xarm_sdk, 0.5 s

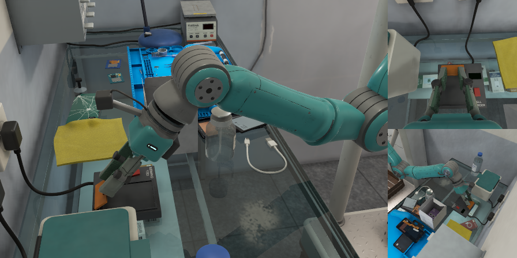R 1007 110 61, 65 0 -76, 0 -100 0, 24. Camera 960 638 496, -15 -82 -55, -98 18 0
arm.set_servo_cartesian([1007.0, 109.8, 61.1, -179.9, -40.8, 0.1])
arm.set_gripper_position(213)

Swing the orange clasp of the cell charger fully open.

arm.set_servo_cartesian([1033.1, 110.1, 72.8, -180.4, -34.2, 0.4])
arm.set_gripper_position(202)
